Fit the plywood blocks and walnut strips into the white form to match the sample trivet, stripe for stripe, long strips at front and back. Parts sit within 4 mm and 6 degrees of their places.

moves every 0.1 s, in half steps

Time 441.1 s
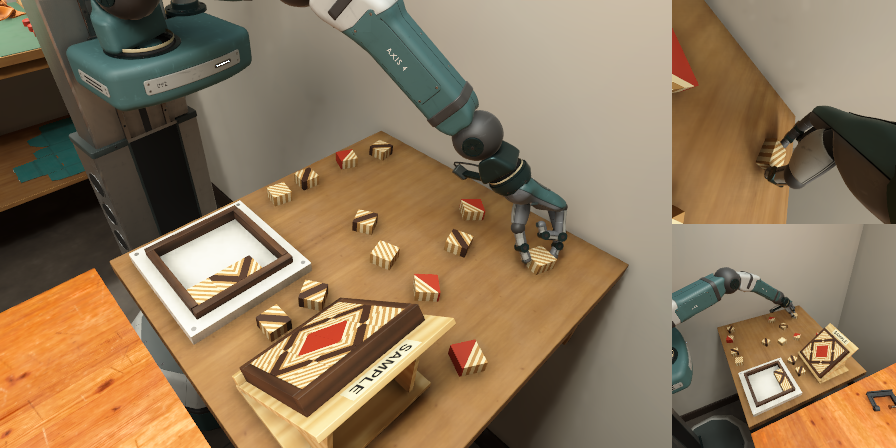C542 R586637386508587451599500515021t515521624i515571625m507544568e487541434

R503498496526526503500
R501498494526526501500
R501500496525526499500m500501498
R501500496523526499500
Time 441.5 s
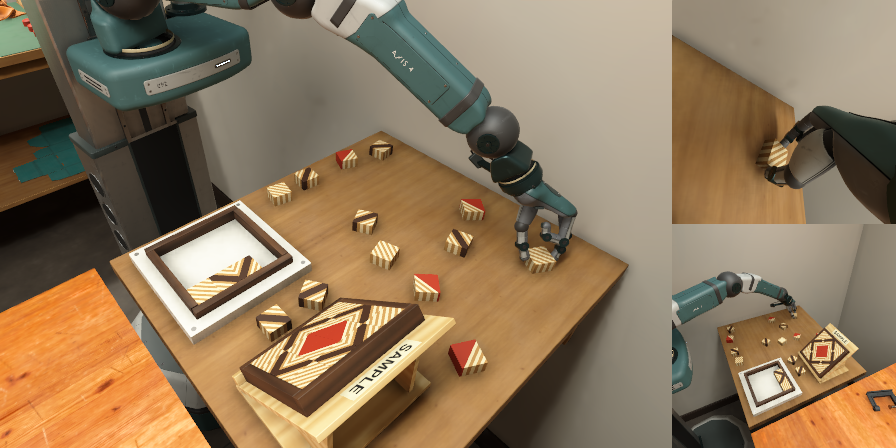C542 R586637386499594466600500498021t515521624i515571625m507544566e487544433

R501500494523528499500
R501500494523528497500
R499500494522528494500
R499500496520528494500
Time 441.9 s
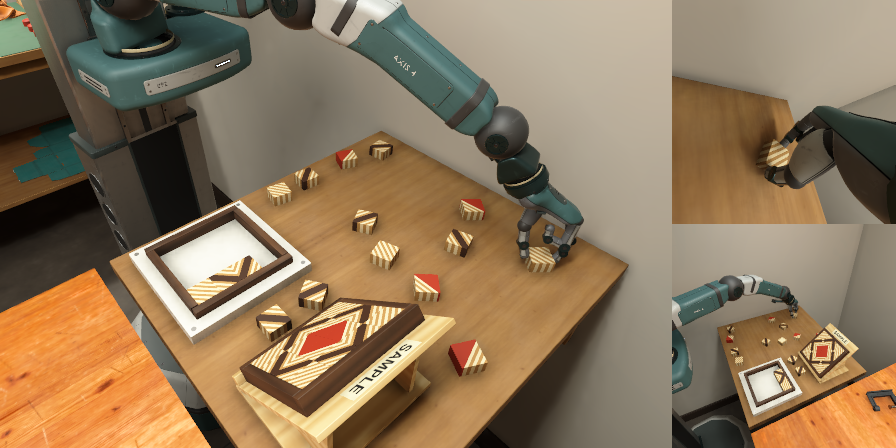C542 R587637385496599485597500476021t515521624i515571625m507545564e487548432

R499500496520528494500
R499500496520530494500
R499500496520530492500
R497500495519530490500
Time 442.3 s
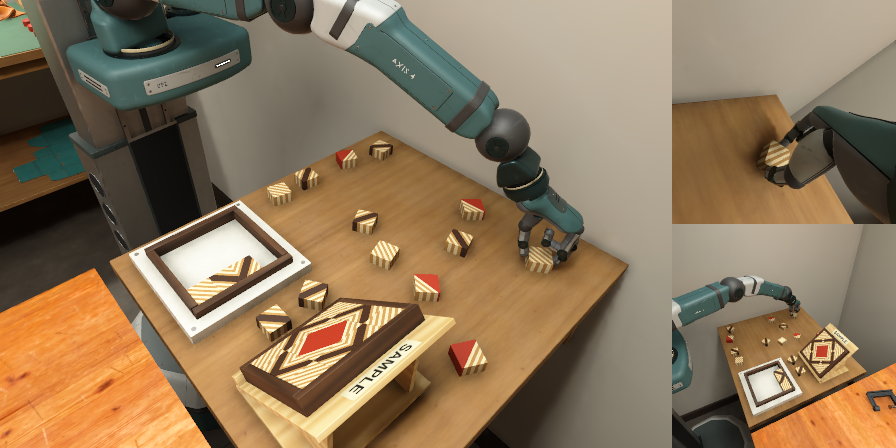C542 R586637385500600500589500455021t515522624i515571625m507545564e487549431

R496496497517526489500
R494478499509516494500
R488458500
R457444499500502500500
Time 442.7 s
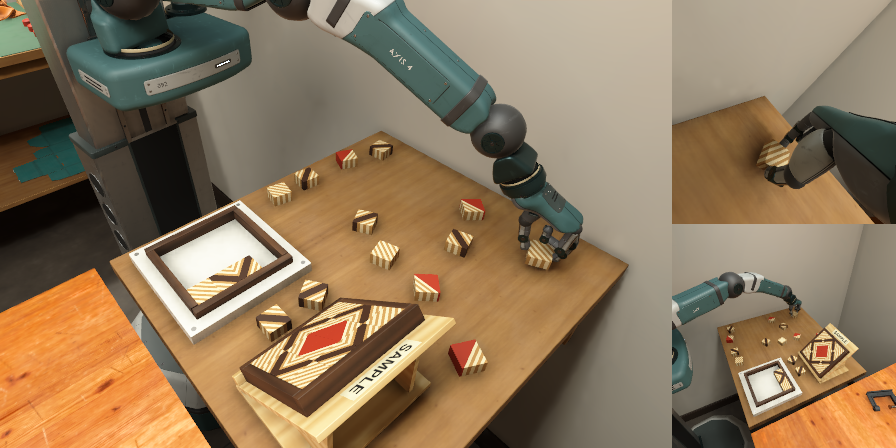C542 R585633385505600507583500444021t515522624i515571625m507545564e486542430

R420448502500504502500
R393456502498504502500
R381468504498504502500
R377478503499506504500
